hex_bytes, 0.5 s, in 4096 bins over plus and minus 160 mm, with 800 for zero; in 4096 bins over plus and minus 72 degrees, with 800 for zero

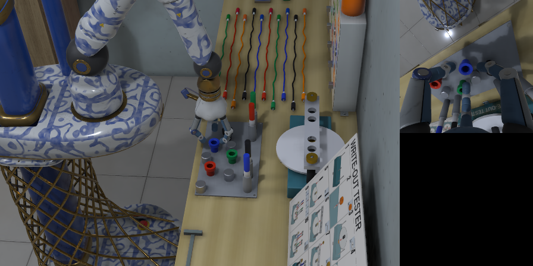R -54 1244 1318, 0 100 0, 93 0 38, 46, tips 0 -31 146, 27 15 146, -27 16 146. Base. Camera 1302, -5 68 73, 100 7 0

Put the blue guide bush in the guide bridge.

7FF7F88307FF806802AC4800800800800800800800800800800800800
